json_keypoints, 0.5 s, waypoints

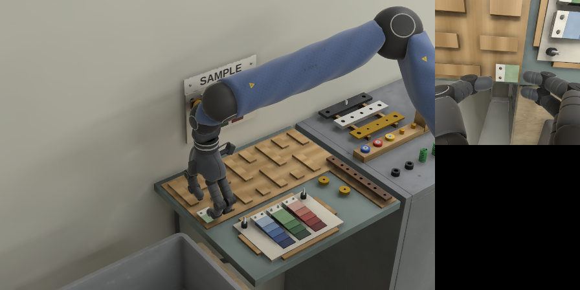R 745 108 49, 0 0 -100, -99 11 0, 47, tips 0 -35 158, 15 35 160, -15 34 160. Base. Camera -318 1038 1225, 61 -55 -57, -67 -74 0
{"arm": {"points": [744.9, 108.6, 169.3, 778.2, 104.4, 49.3, 711.2, 112.1, 49.3], "thumb": [0.0, -35.5, 158.4], "index": [15.2, 34.6, 160.0], "middle": [-15.2, 34.3, 160.0]}, "base": [0.0, 0.0, 0.000]}

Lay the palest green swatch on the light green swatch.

{"arm": {"points": [745.2, 107.7, 135.4, 778.4, 103.4, 15.3, 711.5, 111.2, 15.4], "thumb": [0.0, -34.8, 158.5], "index": [15.2, 34.9, 160.4], "middle": [-15.2, 34.4, 159.9]}, "base": [-0.1, 0.0, 0.000]}
